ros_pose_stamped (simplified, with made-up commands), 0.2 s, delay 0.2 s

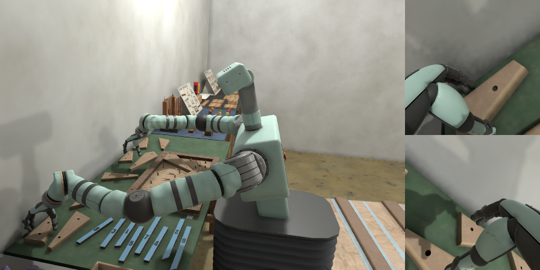R 697 -263 64, -1 0 -100, 98 -17 -1, 77, tips 13 -6 105, 18 84 106, 4 84 105. L 753 317 18, 0 0 -100, -98 -22 0, 64, tips 13 -2 105, 18 -79 106, 3 -80 105. Base. Camera 89 1004 638, 18 -93 -32, -98 -20 4
right_pose: {position: {x: 0.6966, y: -0.2628, z: 0.0643}, orientation: {x: -0.766, y: -0.643, z: 0.002, w: 0.002}}
right_gripper: {position: 0.0771}
right_thumb: {thumb_x: 0.0129, thumb_y: -0.0059, thumb_z: 0.1045}
right_index: {index_x: 0.0180, index_y: 0.0836, index_z: 0.1057}
right_middle: {middle_x: 0.0037, middle_y: 0.0841, middle_z: 0.1053}
left_pose: {position: {x: 0.7527, y: 0.3172, z: 0.0179}, orientation: {x: -0.781, y: 0.625, z: 0.000, w: 0.001}}
left_gripper: {position: 0.0643}
left_thumb: {thumb_x: 0.0128, thumb_y: -0.0025, thumb_z: 0.1049}
left_index: {index_x: 0.0178, index_y: -0.0789, index_z: 0.1058}
left_middle: {middle_x: 0.0031, middle_y: -0.0800, middle_z: 0.1052}
base: {forward: 0.0000, left: 0.0000, turn_left: 0.000}

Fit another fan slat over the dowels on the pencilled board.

right_pose: {position: {x: 0.6963, y: -0.2630, z: 0.0645}, orientation: {x: -0.766, y: -0.642, z: 0.002, w: 0.002}}
right_gripper: {position: 0.0775}
right_thumb: {thumb_x: 0.0130, thumb_y: -0.0059, thumb_z: 0.1045}
right_middle: {middle_x: 0.0034, middle_y: 0.0847, middle_z: 0.1053}
left_pose: {position: {x: 0.7524, y: 0.3176, z: 0.0108}, orientation: {x: -0.781, y: 0.625, z: -0.001, w: 0.002}}
left_gripper: {position: 0.0482}
left_thumb: {thumb_x: 0.0128, thumb_y: -0.0073, thumb_z: 0.1049}
left_index: {index_x: 0.0178, index_y: -0.0695, index_z: 0.1058}
left_middle: {middle_x: 0.0031, middle_y: -0.0692, middle_z: 0.1052}
